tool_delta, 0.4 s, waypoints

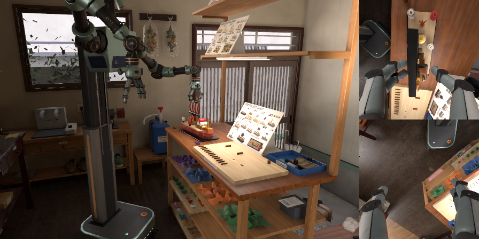R -208 170 1131, 0 100 0, 36 0 93, 126, tips 0 -75 146, 12 74 147, -12 74 147. L 123 315 1926, 1 100 1, 90 -1 45, 48, tips 0 33 146, 12 -32 146, -12 -32 146. Base. Camera 593, 0 24 97, 100 1 0

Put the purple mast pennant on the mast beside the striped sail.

R500500500 L500500488500500500503t500502500i500498500m500498500 B500500500
